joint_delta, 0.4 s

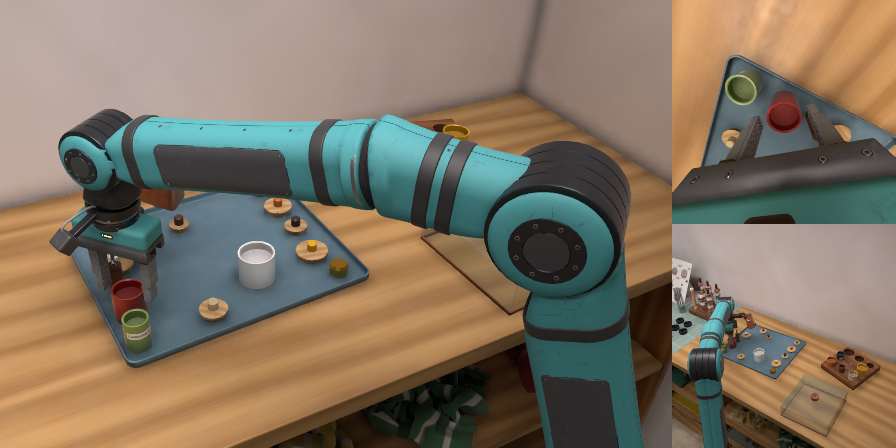R joints -58 14 89 0 77 84, 448 622 62, 0 0 -100, 43 90 0, 63. Base. Camera -353 460 748, 80 -13 -59, -13 -99 4

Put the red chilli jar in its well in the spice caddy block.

R499503517500479501500 B500500500
